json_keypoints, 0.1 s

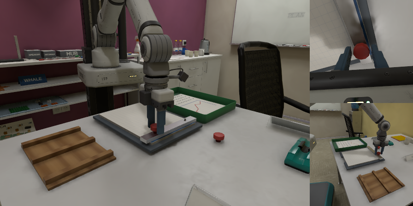R 712 -37 60, 1 0 -100, 100 5 1, 42. Base. Camera 1188 -300 318, -83 45 -32, 47 88 1
{"arm": {"points": [711.2, -37.6, 179.5, 681.0, -38.7, 59.4, 742.7, -35.9, 59.7]}, "base": [0.0, 0.0, 0.000]}

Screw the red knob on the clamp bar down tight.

{"arm": {"points": [712.0, -37.9, 180.0, 685.8, -52.8, 59.8, 739.2, -21.7, 60.2]}}
